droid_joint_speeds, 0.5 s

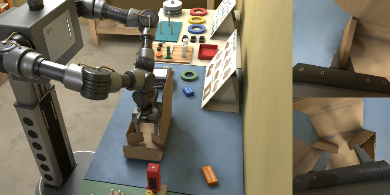R joints 86 9 -113 79 -66 0 64, 542 -97 86, 1 1 -100, -99 -12 -1, 71. L joints 79 12 -120 92 -57 -31 -4, 525 123 20, 33 4 -94, 12 -99 0, 10. Torso joints 818. Base. Camera 939 -1105 1103, -29 74 -61, 95 32 -6

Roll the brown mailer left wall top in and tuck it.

[0.18, 0.24, 0.05, 0.51, 0.10, -0.23, -0.25, 0.00, 0.00, 0.00, 0.00, 0.01, 0.00, 0.01, 0.00, 0.78, 0.000, 0.000, 0.000, 0.000]
